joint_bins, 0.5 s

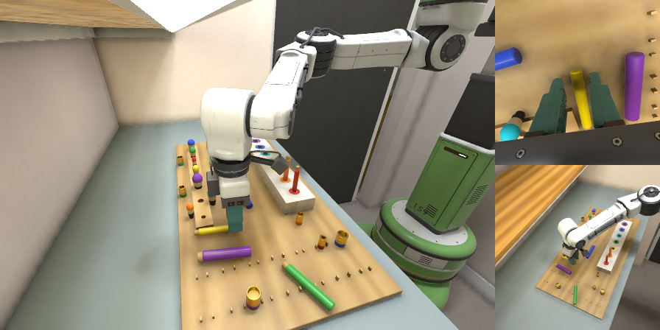R joints 8 89 -103 66 95 -79 63, 959 198 962, -2 0 -100, 10 100 0, 29. Torso joints 466. Camera 1030 531 1293, -24 -83 -51, -96 28 1

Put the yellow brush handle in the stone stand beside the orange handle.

127 123 127 124 125 131 127 0 128
